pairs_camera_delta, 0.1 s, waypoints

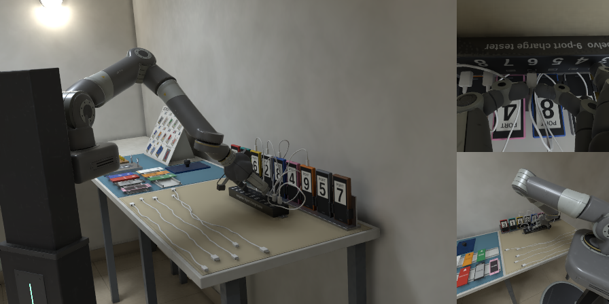R 118 128 1735, 65 59 48, -44 -22 87, 8, tips 0 -18 159, 30 94 176, 0 13 161, -30 94 177. Base. Camera 537, -7 -98 -19

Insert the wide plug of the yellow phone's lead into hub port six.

position x=+0 y=+0 z=+2 rotation rx=-7.0 ry=-1.8 rz=+9.3 grip=-8 thumb thumb_x=+0 thumb_y=+8 thumb_z=-5 index index_x=+0 index_y=-1 index_z=+0 middle middle_x=+0 middle_y=-13 middle_z=-7 ring ring_x=+0 ring_y=+1 ring_z=-1 | base forward=+0 left=+0 turn_left=+0.0
